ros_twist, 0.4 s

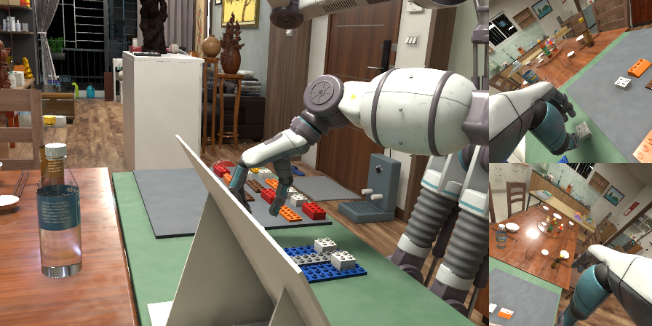R 640 -188 513, 0 0 -100, 100 0 0, 119, tips 21 -14 152, 30 130 154, 6 130 155. L 567 197 73, 2 0 -100, -99 11 -2, 36, tips 21 -30 153, 34 -86 155, 9 -86 155. Camera 779 1088 398, -19 -95 -25, -98 18 5

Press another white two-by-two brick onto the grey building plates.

right_twist: {linear: {x: 0.000, y: 0.000, z: 0.000}, angular: {x: 0.00, y: 0.00, z: 0.00}}
right_gripper: {position: 0.119}
right_thumb: {thumb_x: 0.000, thumb_y: 0.000, thumb_z: 0.000}
right_index: {index_x: 0.000, index_y: 0.000, index_z: 0.000}
right_middle: {middle_x: 0.000, middle_y: 0.000, middle_z: 0.000}
left_twist: {linear: {x: 0.002, y: -0.008, z: -0.027}, angular: {x: 0.01, y: 0.01, z: -0.01}}
left_gripper: {position: 0.036}
left_thumb: {thumb_x: 0.000, thumb_y: 0.000, thumb_z: 0.000}
left_index: {index_x: 0.000, index_y: 0.000, index_z: 0.000}
left_middle: {middle_x: 0.000, middle_y: 0.000, middle_z: 0.000}
